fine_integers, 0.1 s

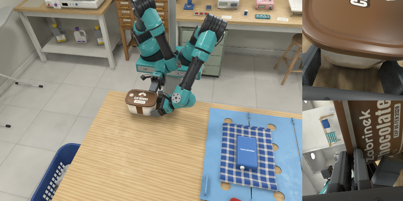R 547 23 90, 99 -6 -15, -15 1 -99, 9. L 609 54 29, 4 -88 -47, -100 -5 0, 91. Camera 1467 363 1015, -65 -25 -71, -29 95 -7
54659,2342,9026,-12797,13686,-11791,875,60935,5424,2874,16029,-15237,9654,9073

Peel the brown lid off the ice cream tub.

54254,2422,9521,-12844,13588,-11834,31,61020,5423,2565,16036,-15356,9649,8087
